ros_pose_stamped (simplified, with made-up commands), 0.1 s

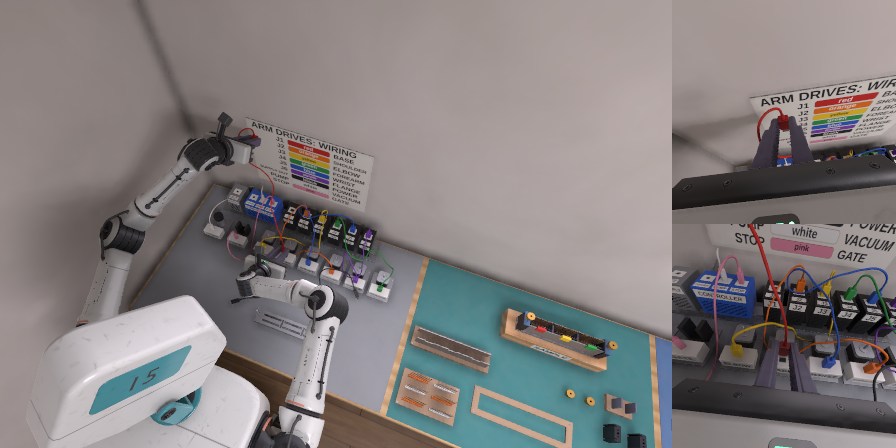R 593 45 87, 78 -1 -62, -2 -100 -1, 17. L 748 175 436, 80 -2 -60, -2 -100 0, 17. Base. Camera 92 -298 1274, 49 15 -86, 34 -94 3
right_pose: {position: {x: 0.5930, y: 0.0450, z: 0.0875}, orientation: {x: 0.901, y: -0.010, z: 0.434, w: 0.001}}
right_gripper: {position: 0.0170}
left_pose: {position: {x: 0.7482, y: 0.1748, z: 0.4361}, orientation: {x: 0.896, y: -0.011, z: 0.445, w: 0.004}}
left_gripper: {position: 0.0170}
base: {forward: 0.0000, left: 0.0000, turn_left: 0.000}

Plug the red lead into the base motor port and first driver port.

right_pose: {position: {x: 0.5921, y: 0.0456, z: 0.0863}, orientation: {x: 0.901, y: -0.010, z: 0.434, w: 0.001}}
right_gripper: {position: 0.0000}
left_pose: {position: {x: 0.7494, y: 0.1769, z: 0.4314}, orientation: {x: 0.895, y: -0.010, z: 0.446, w: 0.006}}
left_gripper: {position: 0.0000}
base: {forward: 0.0000, left: 0.0002, turn_left: 0.000}
